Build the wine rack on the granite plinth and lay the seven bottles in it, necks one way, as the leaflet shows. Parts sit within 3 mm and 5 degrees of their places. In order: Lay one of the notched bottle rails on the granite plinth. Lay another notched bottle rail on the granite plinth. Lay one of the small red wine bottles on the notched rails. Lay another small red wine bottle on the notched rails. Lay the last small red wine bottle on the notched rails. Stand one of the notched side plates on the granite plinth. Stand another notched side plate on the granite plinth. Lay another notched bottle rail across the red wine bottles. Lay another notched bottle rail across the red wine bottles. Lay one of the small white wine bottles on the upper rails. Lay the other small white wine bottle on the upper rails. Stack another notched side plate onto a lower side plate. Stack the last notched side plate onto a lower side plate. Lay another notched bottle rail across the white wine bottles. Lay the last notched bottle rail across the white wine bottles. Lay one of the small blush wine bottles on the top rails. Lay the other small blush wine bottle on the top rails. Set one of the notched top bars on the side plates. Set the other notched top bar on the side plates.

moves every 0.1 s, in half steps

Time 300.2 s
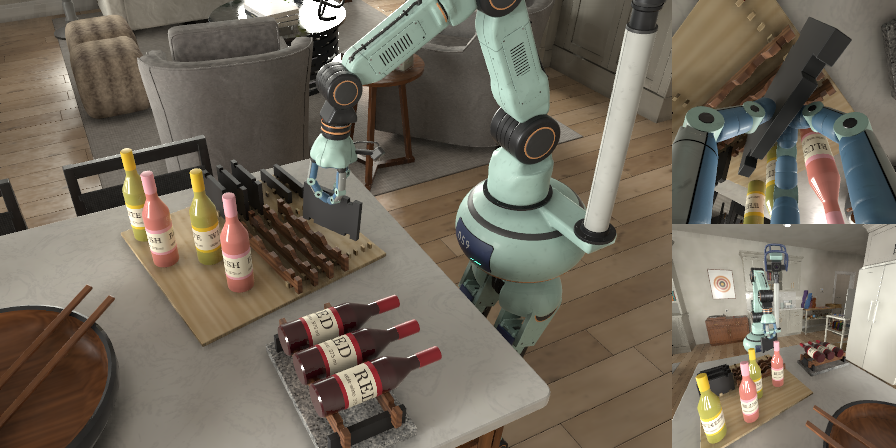C537 R493689525491599495446491416005t500484646i505506643m495506643e571589558

R514476415504468499500
R514476408504464499500
R514476408506464498500
R509478407506462498500
R505482409503464498500
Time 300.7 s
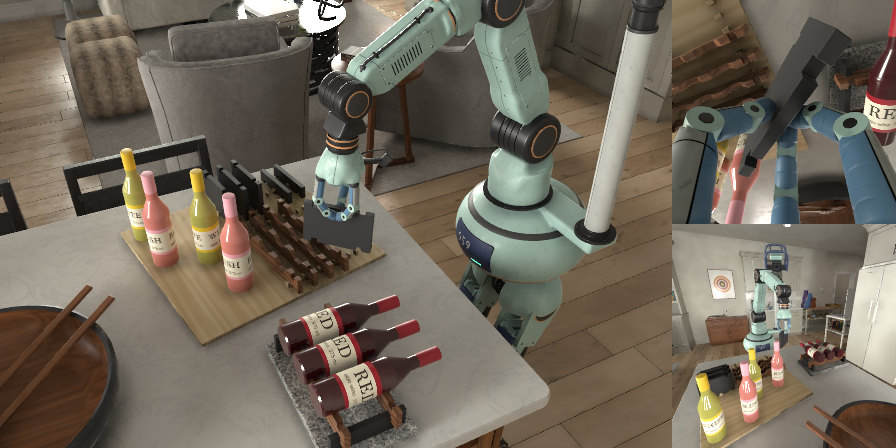C537 R497682501493600498476497403005t500484646i505506643m495506643e569592549

R500486415503464498500
R494488421503462498500
R486494427503462498500
R478500433503464498500
R466508441503464498500
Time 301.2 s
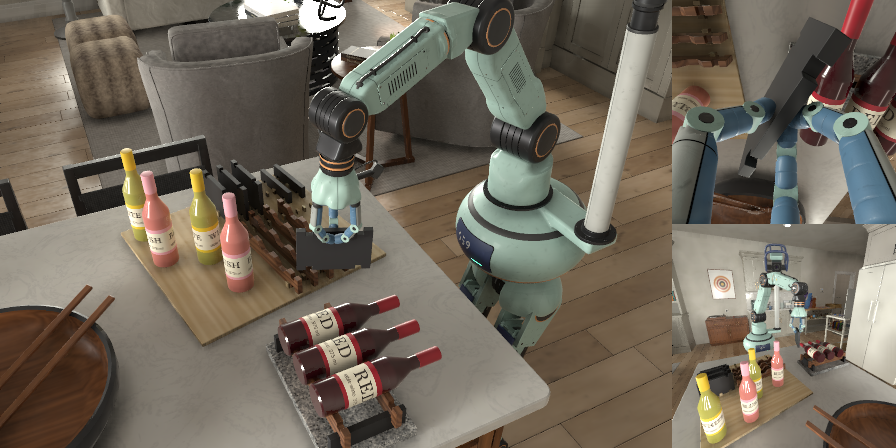C537 R495680480496600501511501401005t500484646i505506642m495506643e561601536

R458514449503464498500
R455520456502466496500
R458522461502468496500
R468522471502476499500
R479518480502484499500
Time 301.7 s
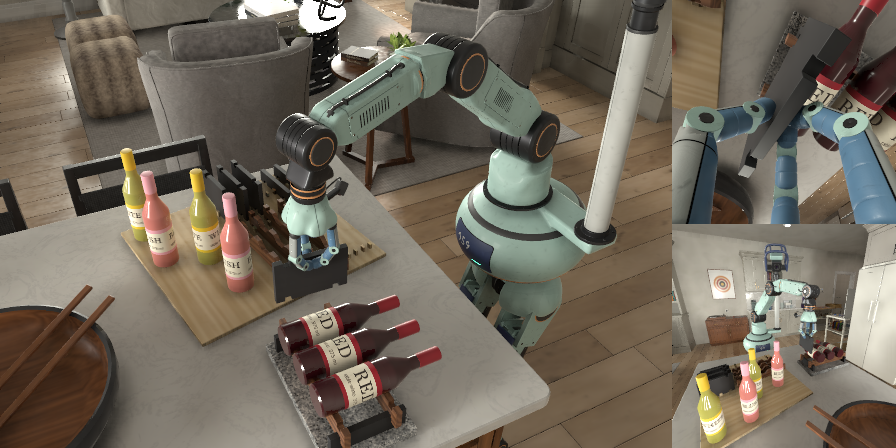C537 R485685469499600503538503408005t500484646i505506643m495506643e550616525

R489510491500492500500
R496504498
hold
hold
R499512496497500499500
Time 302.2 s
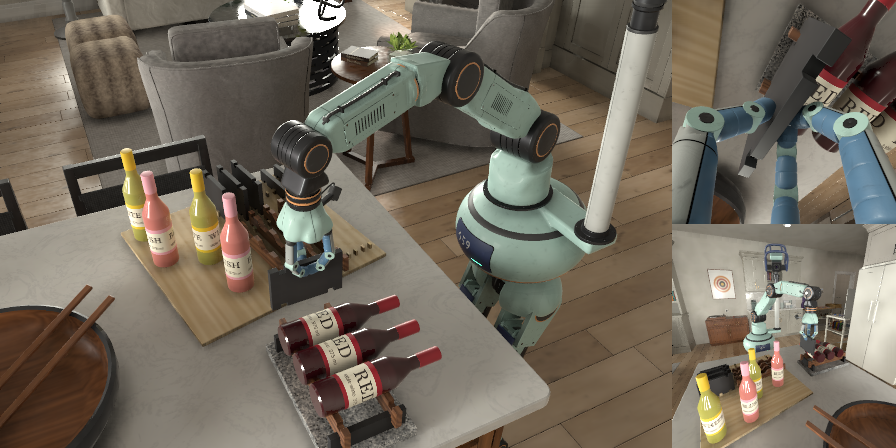C537 R483687467499600503543503410005t500484646i505506642m495506643e548618524

R498528494493500497500
R499536496493500497500
R501536497495500496500
R501530497
R500526500
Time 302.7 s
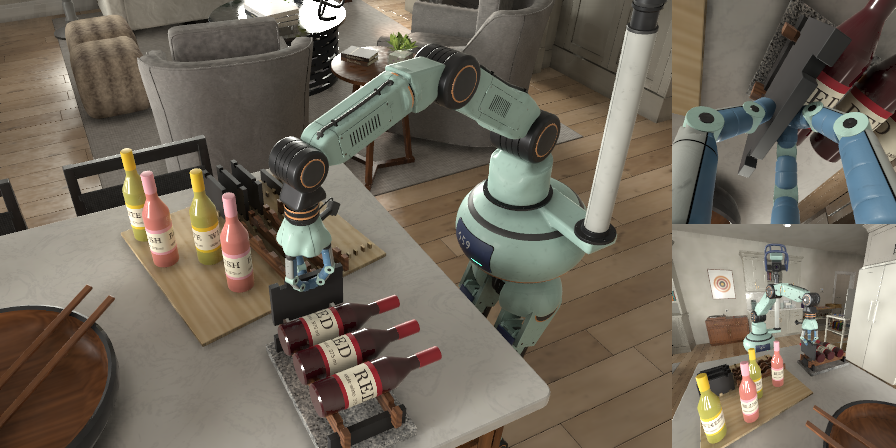C537 R483694466501600499543498410005t500484646i505506642m495506643e547620524

R500514500
hold
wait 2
R498502501
R497502499501500497500
hold
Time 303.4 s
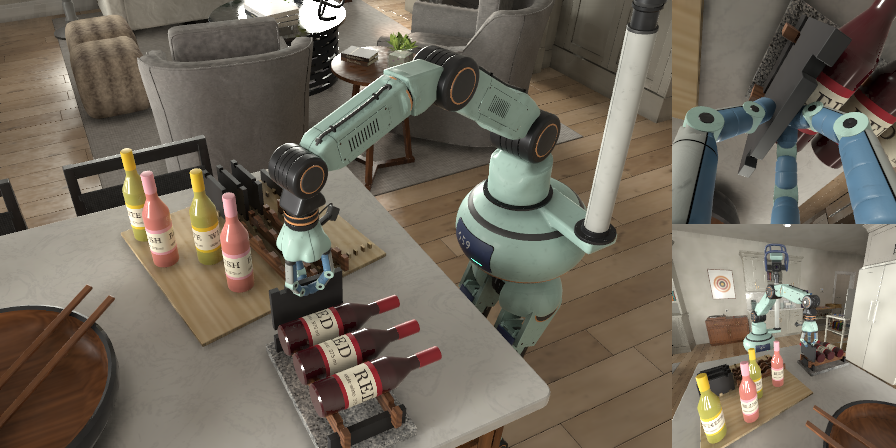C537 R483697465502600499543498410005t500484646i505506642m495506643e546621523

R500500500
R500504500
R500508500
R500510500
R500510500
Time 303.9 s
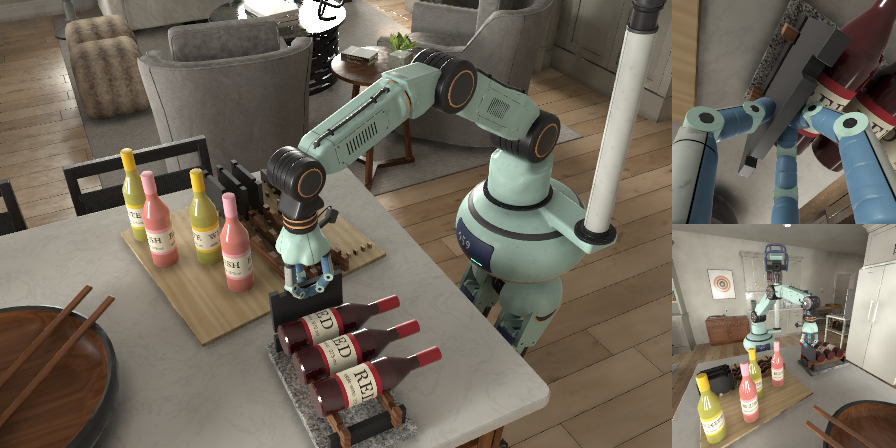C537 R482699465502600499543498410005t500484646i505506642m495506643e545622523

R500508500
R500508500
R500510500
R500500500
hold
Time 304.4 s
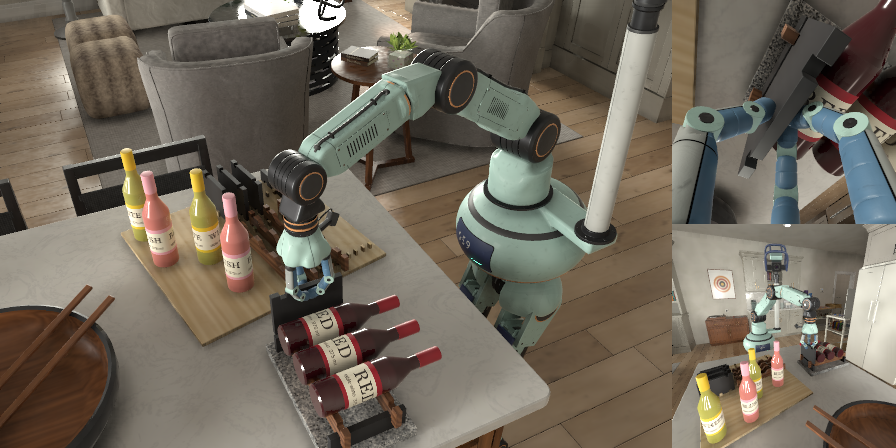C537 R483700466502600499543498410005t500484646i505506642m495506643e545622523

R499498498
hold
hold
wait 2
R498500501
hold
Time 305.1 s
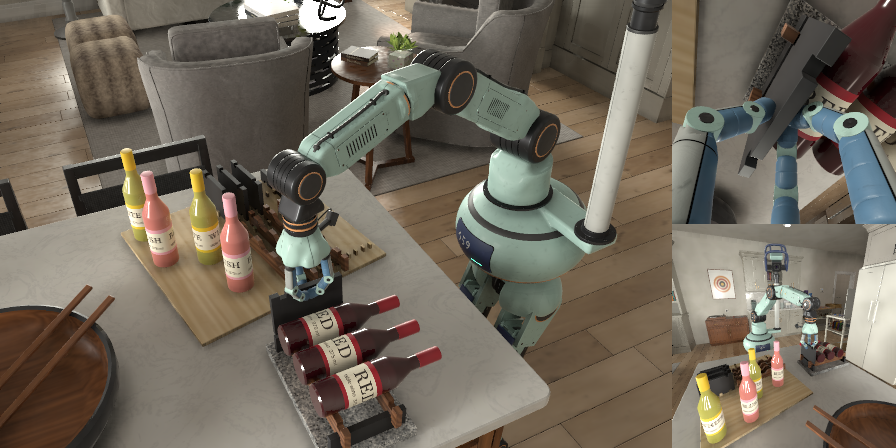C537 R482700465502600499543498410005t500484646i505506642m495506643e545622523

R498500501
R497500499
R499500498
R501502497
R503502498
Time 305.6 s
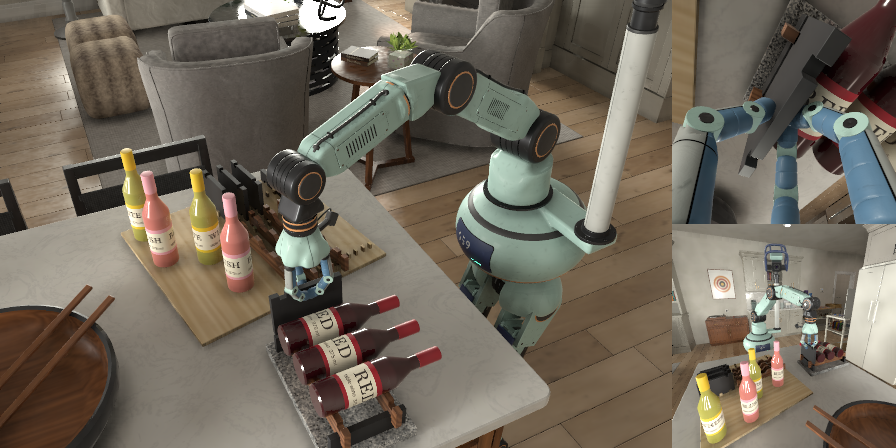C537 R482700465502600499543498410005t500484646i505506642m495506643e545622523

hold
R501500502
hold
R499498503
R498500504
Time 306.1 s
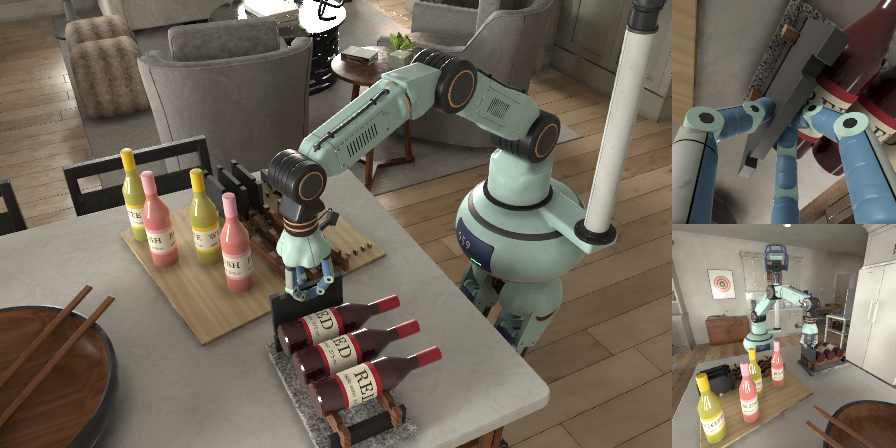C537 R483700466502600499543498410005t500484646i505506642m495506643e546622523

R498500501
R501500497
R501504497
R500508500
R500510500
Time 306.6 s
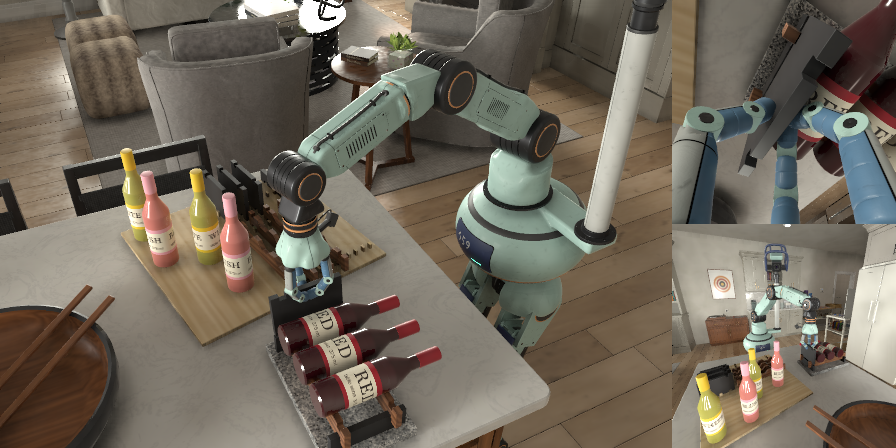C537 R482701465502600499543498410005t500484646i505506642m495506643e545622523

R500500500
hold
hold
hold
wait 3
R497500499
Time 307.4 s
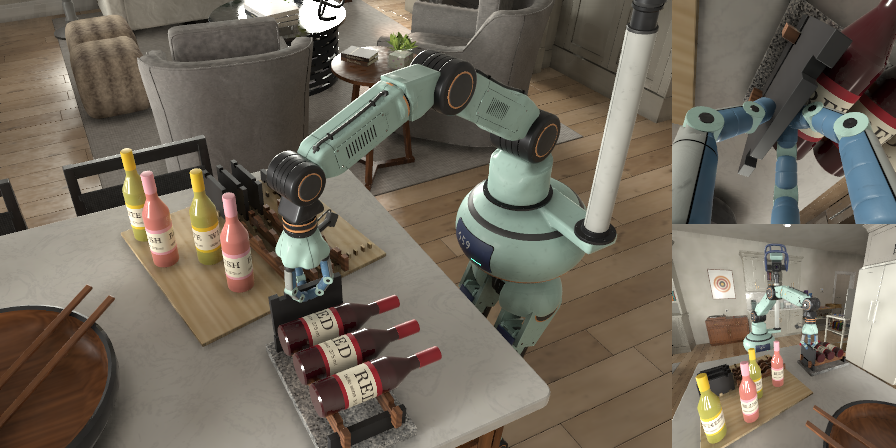C537 R482701465502600499543498410005t500484646i505506642m495506643e545622523

hold
R499500498500502500500
R502498499
R503500501
R503500501
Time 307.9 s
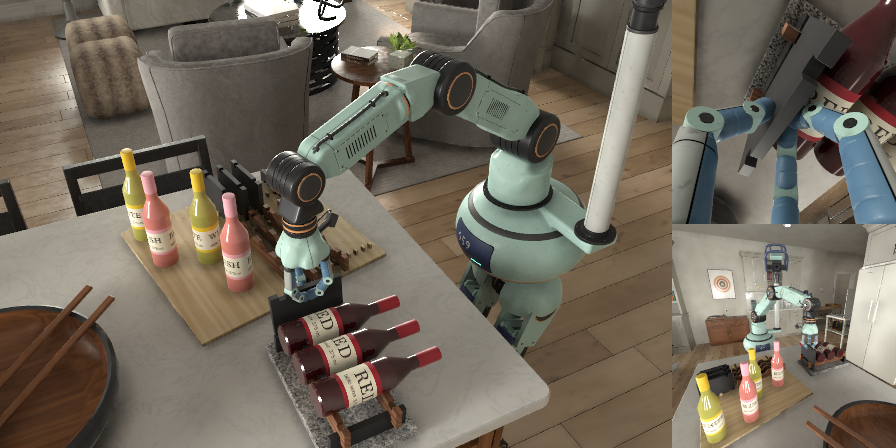C537 R482701465502600499542498409005t500484646i505506642m495506643e545623523

R501500502500498500500
R501502502500496500500
R499500503500496500500
R498500501
R497500499
